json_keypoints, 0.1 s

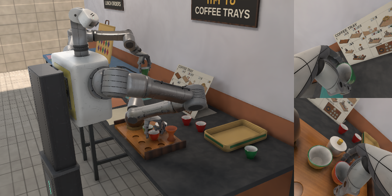R 428 19 54, 2 -1 -100, 100 -9 2, 75, tips 11 5 134, 26 97 136, 7 97 135, -11 44 71. L 638 427 303, 1 0 -100, -98 -21 -1, 49, tips 13 -17 134, 25 -82 135, 6 -82 136, -11 -47 60. Base. Camera -377 -1197 828, 50 79 -36, 84 -55 -4
{"right": {"points": [425.7, 20.0, 173.5, 380.2, 23.0, 52.7, 475.0, 14.1, 54.3], "thumb": [11.2, 5.2, 133.9], "index": [26.0, 96.5, 135.6], "middle": [7.2, 96.7, 135.1], "ring": [-10.7, 43.6, 70.9]}, "left": {"points": [637.7, 427.5, 423.1, 604.6, 419.9, 302.9, 672.1, 434.7, 303.3], "thumb": [13.0, -16.7, 134.1], "index": [25.3, -81.7, 135.2], "middle": [6.2, -82.5, 135.8], "ring": [-10.7, -47.0, 60.1]}, "base": [0.0, 0.0, 0.000]}

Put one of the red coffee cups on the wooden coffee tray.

{"right": {"points": [425.1, 19.7, 186.2, 379.4, 22.7, 65.4, 474.7, 13.8, 67.0], "thumb": [11.3, 5.0, 133.9], "index": [25.9, 96.0, 135.5], "middle": [7.1, 96.8, 135.0], "ring": [-10.7, 43.6, 71.1]}, "left": {"points": [637.6, 427.5, 423.3, 611.6, 421.6, 303.1, 664.9, 433.3, 303.4], "thumb": [16.0, -25.8, 133.2], "index": [25.2, -76.5, 134.4], "middle": [6.1, -77.7, 135.0], "ring": [-10.7, -47.1, 60.1]}, "base": [0.0, 0.2, 0.000]}
